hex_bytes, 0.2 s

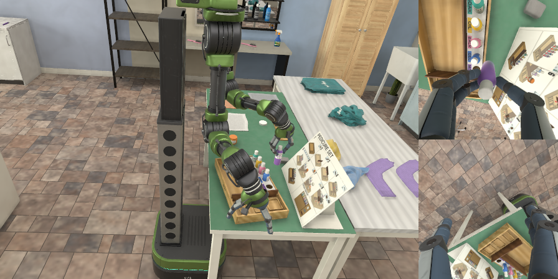R 193 790 689, 0 100 0, -89 0 46, 126, tips 0 -75 146, 12 74 147, -12 74 147. L 398 817 1156, 1 100 -1, 97 0 23, 23, tips 0 20 144, 12 -21 146, -12 -20 146. Base. Camera 1866, 4 56 83, 100 -7 0

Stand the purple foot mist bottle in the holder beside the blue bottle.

8008008008008008000008008008008008008008008008006917078718187F982CEE2800800800800800800800800800800800800
